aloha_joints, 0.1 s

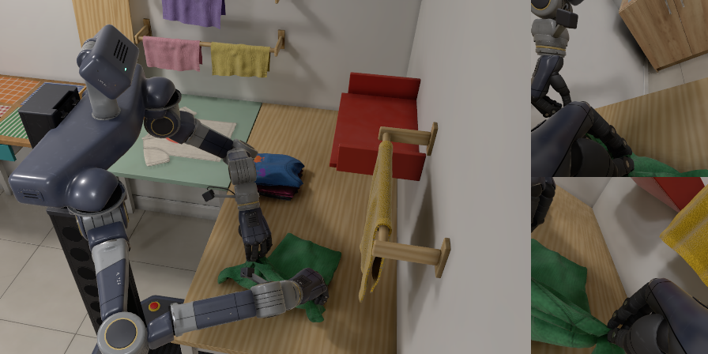R joints 57 76 -90 82 112 -45 -47, 565 -170 942, 15 24 -96, 52 81 28, 0, tips 16 43 125, 22 55 126, 3 51 125, -13 47 121, -28 49 109. L joints 20 51 -69 109 50 -78 7, 395 -67 942, 2 -5 -100, -43 90 -6, 0, tips 16 -36 125, 21 -50 125, 8 -49 127, -13 -47 122, -28 -49 109. Torso joints 567. Base. Camera 591 -945 1982, -13 75 -64, 99 17 0
[0.354, 0.890, -1.207, 1.900, 0.870, -1.354, 0.123, 0.00, 0.016, -0.036, 0.125, 0.021, -0.050, 0.125, 0.008, -0.049, 0.127, -0.013, -0.047, 0.122, -0.028, -0.049, 0.109, 0.993, 1.321, -1.566, 1.436, 1.951, -0.793, -0.822, 0.00, 0.016, 0.043, 0.125, 0.022, 0.055, 0.126, 0.003, 0.051, 0.125, -0.013, 0.047, 0.121, -0.028, 0.049, 0.109, 0.567, 0.000, 0.000, 0.000]

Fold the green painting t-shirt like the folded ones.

[0.353, 0.881, -1.219, 1.785, 0.908, -1.279, -0.004, 0.00, 0.020, -0.072, 0.108, 0.019, -0.031, 0.116, 0.005, -0.037, 0.120, -0.013, -0.047, 0.122, -0.027, -0.050, 0.109, 0.977, 1.269, -1.560, 1.357, 1.957, -0.782, -0.896, 0.00, 0.020, 0.078, 0.106, 0.019, 0.033, 0.116, 0.005, 0.042, 0.120, -0.013, 0.047, 0.121, -0.028, 0.049, 0.109, 0.568, 0.000, 0.000, 0.000]
